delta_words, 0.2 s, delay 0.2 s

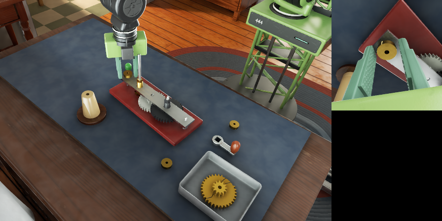R -89 537 649, 0 100 0, 98 0 21, 36. Camera 606, 4 73 69, 100 -5 0

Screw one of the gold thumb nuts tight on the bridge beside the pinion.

R left 1 ccw 38 close 3
